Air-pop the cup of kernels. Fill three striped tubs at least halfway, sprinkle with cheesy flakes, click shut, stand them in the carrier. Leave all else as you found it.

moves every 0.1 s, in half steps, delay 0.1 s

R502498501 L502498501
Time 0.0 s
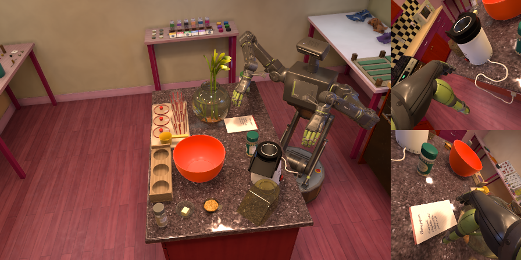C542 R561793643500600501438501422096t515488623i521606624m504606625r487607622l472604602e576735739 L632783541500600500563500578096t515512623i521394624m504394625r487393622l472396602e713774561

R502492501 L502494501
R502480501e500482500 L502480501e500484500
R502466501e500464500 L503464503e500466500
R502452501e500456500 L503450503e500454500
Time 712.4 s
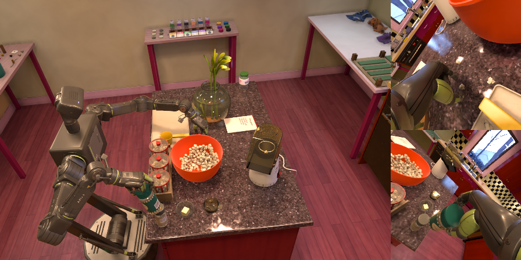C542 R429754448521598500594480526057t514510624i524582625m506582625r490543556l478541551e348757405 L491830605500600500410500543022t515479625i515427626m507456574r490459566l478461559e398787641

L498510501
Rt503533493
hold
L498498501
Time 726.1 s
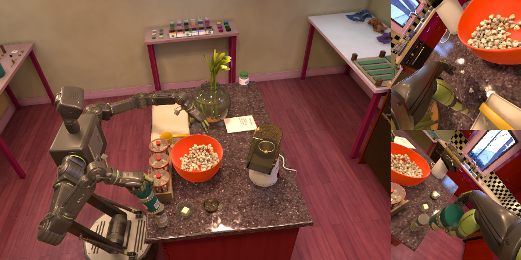C542 R429754448521598500594480526057t517510624i524582626m506581625r490543556l478541551e348757405 L487810600500600501410500543096t515512623i524394624m506401626r490460566l479461559e399780642

L498504501t500489501i500512501m500512500
L498514501m500512500
L498530501t500485501i500513500m500512500
Rt501535493 L500546502t500488500i500511500m500512500
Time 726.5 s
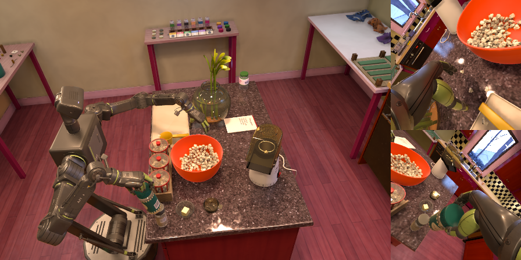C542 R429754448521598500594480526057t517510624i524582626m506581625r490543556l478541551e348757405 L487812600500600501410500543084t515504624i524404626m506405625r490460566l479461559e399781642

L500548502t500487500i500512500m500512500
L498536501t500487500i500512500m500512500
L498520501t500488500i500512500m500512500
L498506501t500490500i500505500m500505500
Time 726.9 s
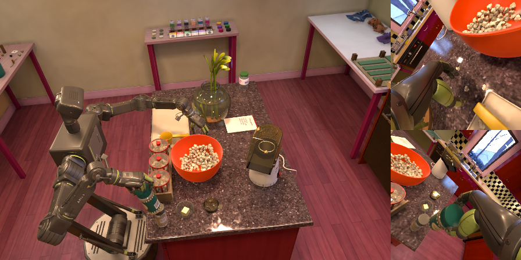C542 R430754448521598500594480526057t516510624i524582626m506581625r490543556l478541551e348757405 L487821600500600501410500543055t515489624i524418625m506419625r490460566l479461559e398785642

Lt500498500i500505500m500505500
Lt500498500i500503500m500503500
L498498501i500502500m500502500
Lt500496499i500502499m500502499r500500498l500500498
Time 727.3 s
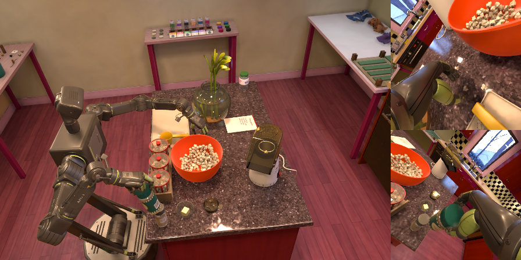C542 R429754448521598500594480526057t516510624i524582626m506581625r490543556l478541551e348757405 L487822600500600501410500543040t515481624i524426625m506426625r490460566l479461559e398786642

L498500501500502500500t500498500i500502500r500501500l501500500
L498502501498508500500t501497500i500502500m500502500r500500499l500500499e502494500
L498506501498518500500t500499500i500499500m500501500r500500501l500500501
L497510503500528500500t500501500i500499500m500499500r500500501l500500501
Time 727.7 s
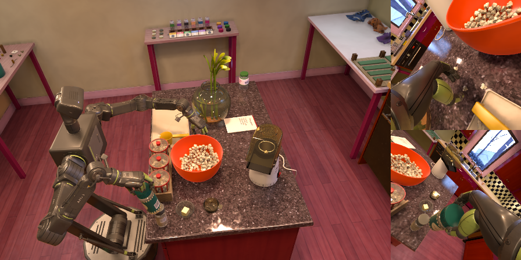C542 R429754448521598500594480526057t516510624i524582626m506581625r490543556l478541551e348757405 L487823600500600500412500547034t515478624i524428625m506429625r490460565l479461558e398786642

L498516501500534500500t500501500m500499500
L498518501498536500500
L498520501498532500500
L498526501500522500500
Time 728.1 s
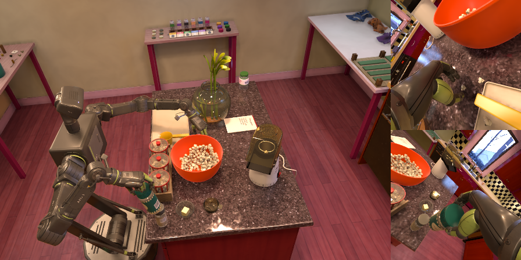C542 R430754448521598500594480526057t516510624i524582626m506581625r490543556l478541551e348757405 L487827600500600499426500567036t515478624i524427625m506428625r490460566l479461560e399786640

L498526501500512500500
L498520501
L498510501
hold
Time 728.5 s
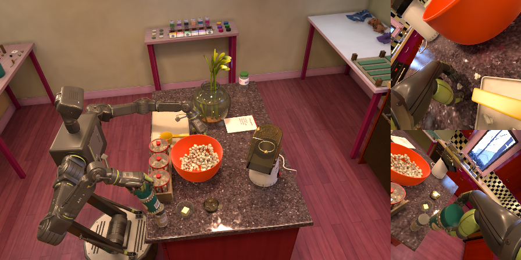C542 R429754448521598500594480526057t516510624i524582626m506581625r490543556l478541551e348757405 L487832600500600499432500573036t515478624i524427625m506428625r490460566l479461560e400789637

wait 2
L498500501
L498504501
L498508501
L498510501
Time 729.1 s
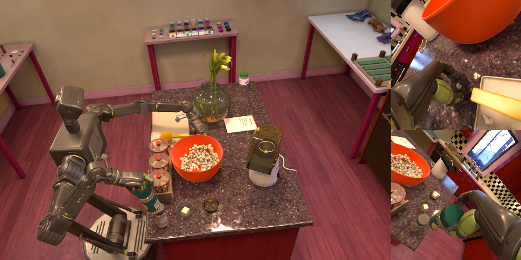C542 R429754448521598500594480526057t516510624i524582626m506581625r490543556l478541551e347757405 L487833600500600499432500573036t515478624i524427625m506428625r490460566l479461560e400789637

L498510501502502500500
L498508501
L498498501500500500500
hold
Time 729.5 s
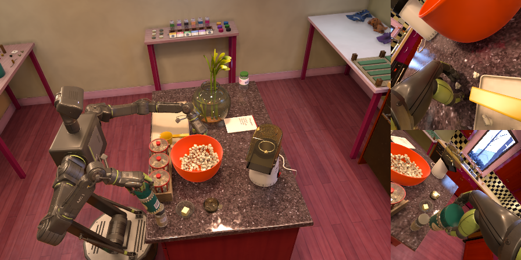C542 R429754448521598500594479526057t516510624i524582626m506581625r490543556l478541551e348757405 L487834600500600500432500574036t515479624i524427625m506428625r490460566l479461560e400789637

Li500501500
hold
Rt501534493
hold
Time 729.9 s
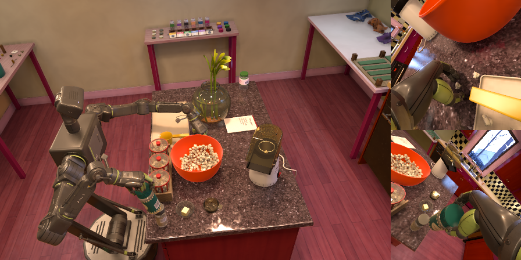C542 R430754448521598500594480526057t516510624i524582626m506581625r490543556l478541551e348757405 L487834600500600500432500573036t515479624i524428625m506428625r490460566l479461560e400790637

Lt500496500i500504500m500504500
L498496501
Lt500496500i500504500m500504500
L498496501t500496500i500504500m500504500
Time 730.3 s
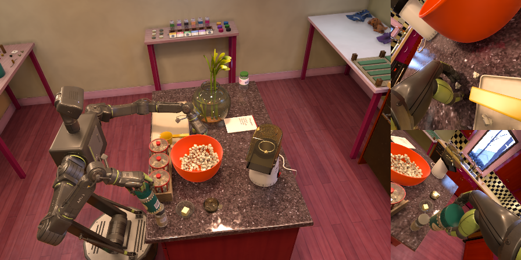C542 R429754448521598500594480526057t515510624i524582626m506581625r490543556l478541551e348757405 L487834600500600500432500573029t515475624i524431625m506431625r490460566l479461560e400790637

Lt500496500i500504500m500504500
Li500504500m500504500
Lt500496500i500504500m500504500
Lt500496500i500504500m500504500
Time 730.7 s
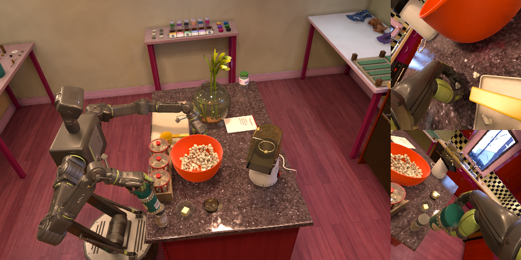C542 R429754448521598500594480526057t515510624i524582626m506581625r490543556l478541551e348757405 L487834600500600500432500573020t515472624i524436625m506436625r490460566l479461560e400789637

Li500504500m500504500
Lt499496500i500505500m500504500
Lt499496500i500505500m500504500
Lt500496500m500503500
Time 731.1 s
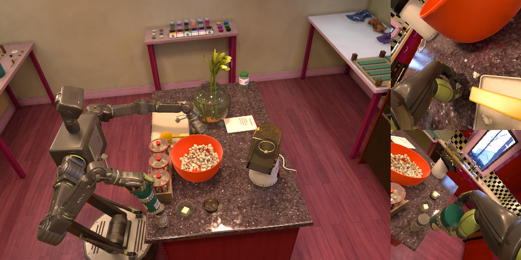C542 R429754448521598500594480526057t515510624i524582626m506581625r490543556l478541551e347757405 L487834600500600500432500573011t515467624i524441625m506441625r490460566l479461560e400789637

Lt500499500i500501500m501500500
Lt501495498i499503499m500502499r500500499l500500499
Lt500499500i500501500m500499500r500499500l501500500
Lt500496499i500502499m500502499r500500499l500500499
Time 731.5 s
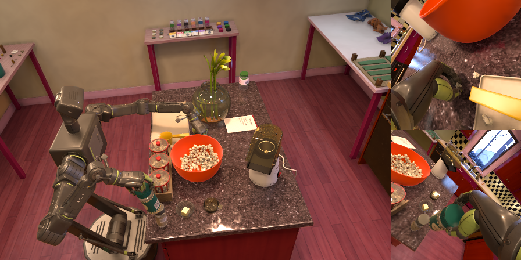C542 R429754448521598500594480526057t515510624i524582626m506581625r490543556l478541551e347757405 L487834600500600500432500573004t515463624i523444625m506443625r490460565l479461559e400789637

Lt500496499i500502499r500500497l500500498
Lm500502499
Lr500500497l501500497
Lt500499500m500501500r500500497
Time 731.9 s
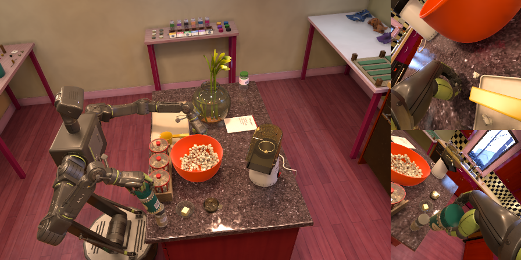C542 R429754448521598500594480526057t515510624i524582626m506581625r490543556l478541551e348757405 L487834600500600500432500573000t515460623i523446624m506444624r490460563l479461557e400789637

Ll500499498
Lr500499498l500499498
Lm500501500
Lt500503501i500497501m500499501r500500506l500501505
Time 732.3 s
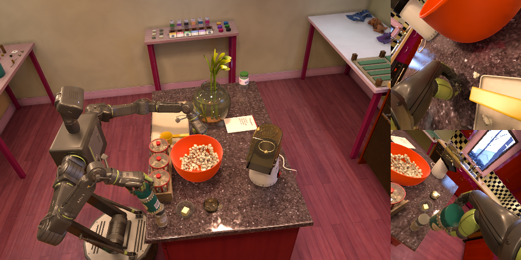C542 R429754448521598500594480526057t515510624i524582626m506581625r490543556l478541551e348757405 L487834600500600500432500573000t515460623i523446624m506445624r490459560l479460554e400789637

Lt500499500i500499501m500501500r500500505l500501504
Rt503534493 Lt500498499r499500501l500500501
Lt500502501i500499501m500499501r500500502l500500502
Lr500500502
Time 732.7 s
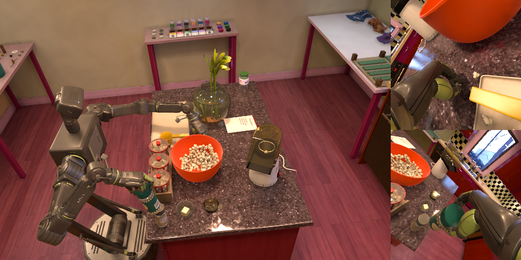C542 R429754448521598500594480526057t515510624i524582626m506581625r490543556l478541551e348757405 L487834600500600500432500573000t515460623i524445625m506445624r490460564l479461557e400789637

Li500499500m500498501r500500502l500500502
Lt500502501r500500501
Lt500501500
Lt500499500
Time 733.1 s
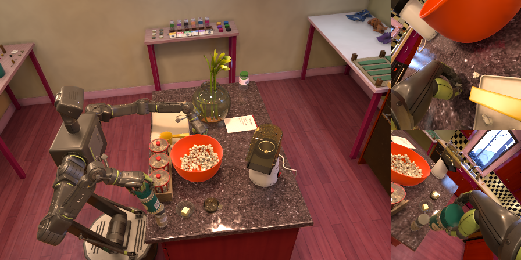C542 R429754448521598500594480526057t515510624i524582626m506581625r490543556l478541551e348757405 L487834600500600500432500573006t515464625i524443626m506443626r490460566l478461560e400789637

hold
Lm500501500
Li500501500
hold
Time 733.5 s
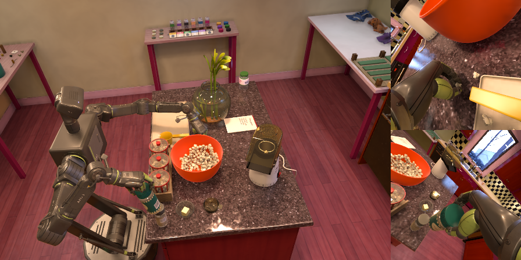C542 R429754448521598500594480526057t515510624i524582626m506581625r490543556l478541551e348757405 L487834600500600500432500573005t515463625i524443625m506443626r490460566l478461560e400789637

hold
hold
Lm500500499
hold
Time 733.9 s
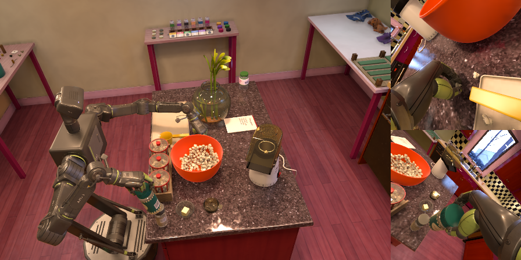C542 R429754448521598500594480526057t515510624i524582626m506581625r490543556l478541551e348757405 L487834600500600500432500573004t515463625i524444626m506444626r490460566l478461560e400789637

hold
hold
hold
hold
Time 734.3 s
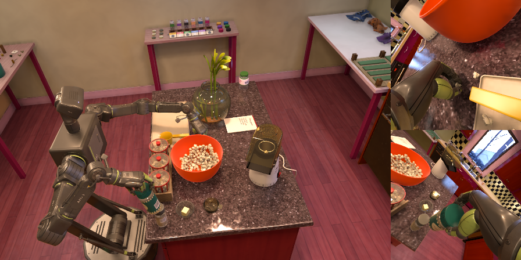C542 R429754448521598500594480526057t515510624i524582626m506581625r490543556l478541551e348757405 L487834600500600500432500573004t515463625i524444626m506444625r490460566l478461560e400789637

Lm500499501
hold
hold
L498494501
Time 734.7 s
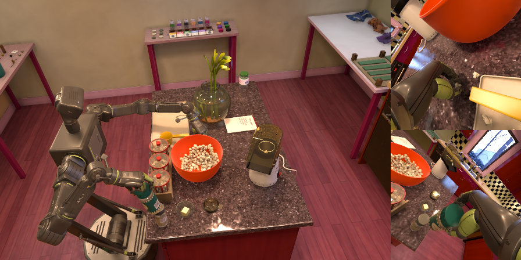C542 R429754448521598500594480526057t515510624i524582626m506581625r490543556l478541551e348757405 L487834600500600500432500573004t515463625i524444626m506443625r490460566l478461560e400789637

L498488501
L498482501m500501500
L498478501
L498472501
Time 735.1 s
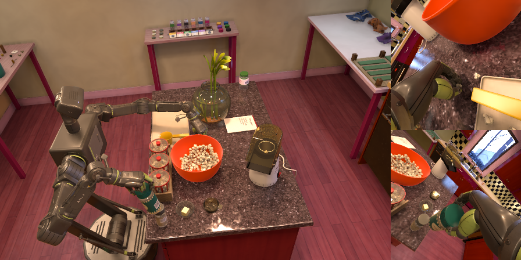C542 R429754448521598500594480526057t515510624i524582626m506581625r490543556l478541551e348757405 L487831600500600500432500573004t515463625i524444626m506443626r490460566l478461560e400789637

L498470501
L498472501
L498476501
L498480501
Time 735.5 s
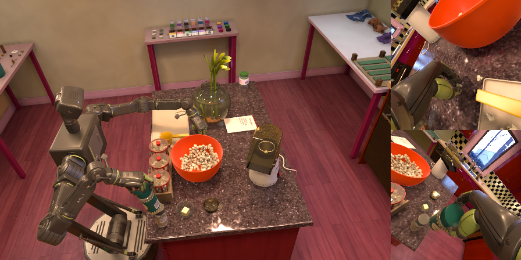C542 R429754448521598500594480526057t515510624i524582626m506581625r490543556l478541551e348757405 L487826600500600500432500573004t515463625i524444626m506444626r490460566l478461560e400787638

L498486501
hold
hold
hold
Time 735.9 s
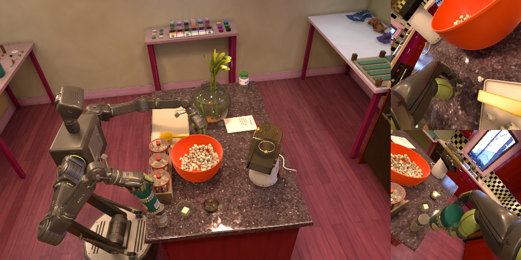C542 R429754448521598500594480526057t515510624i524582626m506581625r490543556l478541551e348757405 L487824600500600500432500573004t515463625i524444626m506444626r490460566l478461560e400785638

hold
L498498500
hold
hold
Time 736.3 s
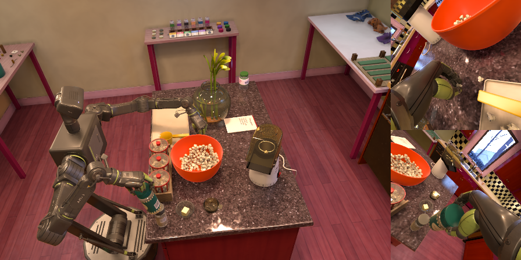C542 R429754448521598500594480526057t515510624i524582626m506581625r490543556l478541551e348757405 L487824600500600500432500573004t515463625i524444626m506444626r490460566l478461560e401785638

hold
hold
hold
hold
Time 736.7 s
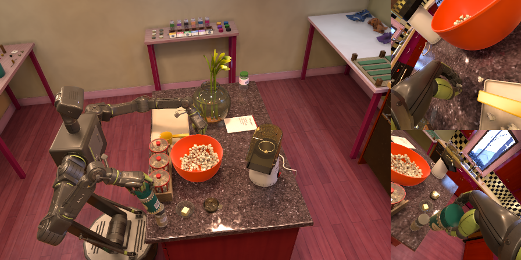C542 R429754448521598500594480526057t515510624i524582626m506581625r490543556l478541551e348757405 L487824600500600500432500573004t515463625i524444626m506444626r490460566l478461560e401785638

hold
hold
hold
hold
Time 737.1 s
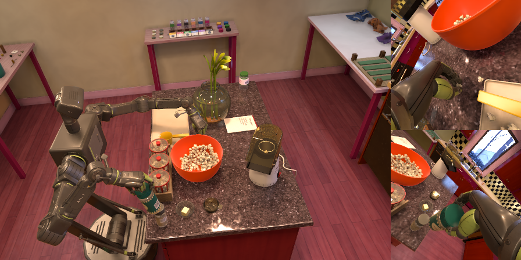C542 R429754448521598500594480526057t515510624i524582626m506581625r490543556l478541551e348757405 L487824600500600500432500573004t515463625i524444626m506444626r490460566l478461560e401785638

hold
hold
hold
hold
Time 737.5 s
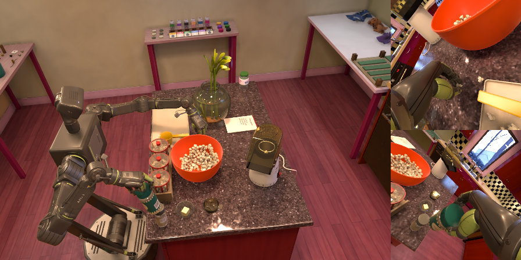C542 R429754448521598500594480526057t515510624i524582626m506581625r490543556l478541551e348757405 L487824600500600500432500573004t515463625i524444626m506444626r490460566l478461560e401785638

hold
hold
hold
hold
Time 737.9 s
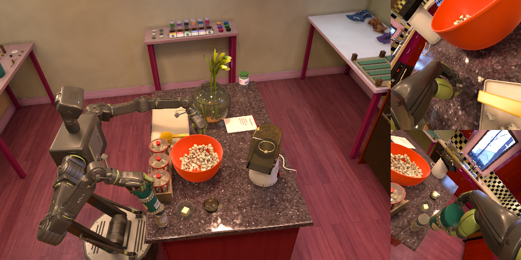C542 R429754448521598500594480526057t515510624i524582626m506581625r490543556l478541551e348757405 L487824600500600500432500573004t515463625i524444626m506444626r490460566l478461560e401785638

hold
Rt504534493m499483496
hold
hold
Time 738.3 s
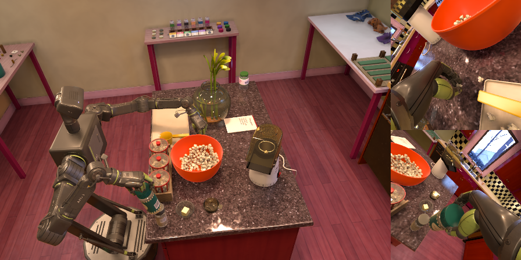C542 R429754448521598500594480526057t516510624i524582626m506581625r490543556l478541551e348757405 L487824600500600500432500573004t515463625i524444626m506444626r490460566l478461560e401785638

hold
hold
hold
hold
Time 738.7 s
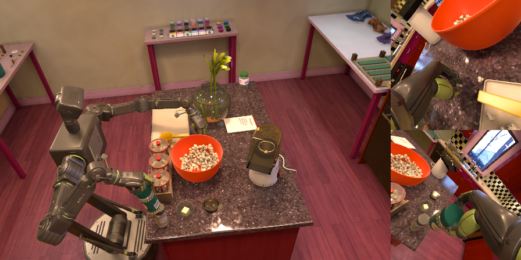C542 R429754448521598500594480526057t517510624i524582626m505581625r490543556l478541551e348757405 L487824600500600500432500573004t515463625i524444626m506444626r490460566l478461560e401785638

Rt501535493
hold
hold
hold
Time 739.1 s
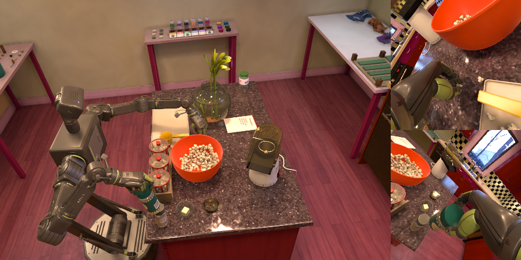C542 R429754448521598500594480526057t516510624i524582626m505581625r490543556l478541551e348757405 L487824600500600500432500573004t515463625i524444626m506444626r490460566l478461560e401785638

hold
hold
hold
Rt500534493
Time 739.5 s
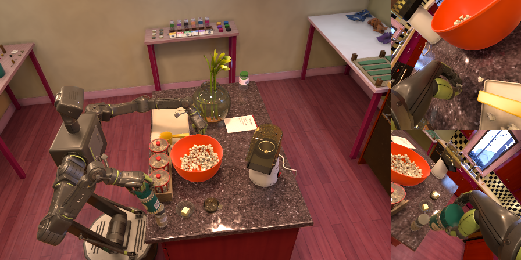C542 R429754448521598500594480526057t516510624i524582626m505581625r490543556l478541551e348757405 L487824600500600500432500573004t515463625i524444626m506444626r490460566l478461560e401785638

hold
hold
L498482500
L499460498
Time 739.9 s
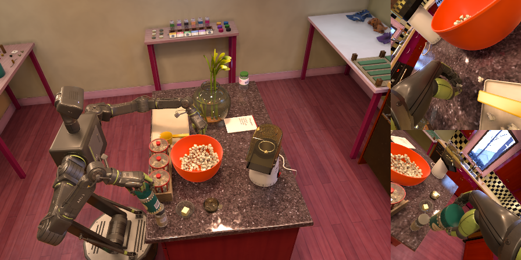C542 R429754448521598500594480526057t515510624i524582626m505581625r490543556l478541551e348757405 L487823600500600500432500573004t515463625i524444626m506444626r490460566l478461560e401785638

L498430493
L497410489
L497396487
L498394485
